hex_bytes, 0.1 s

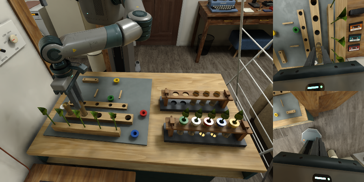R -533 226 944, 0 100 0, -90 0 43, 2. L -276 488 425, 0 100 0, -9 0 -100, 25. Base. Camera 1485, -4 71 70, 100 5 0

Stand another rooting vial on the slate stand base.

800800800800800800F3F8677E8762800800800FE2800800800
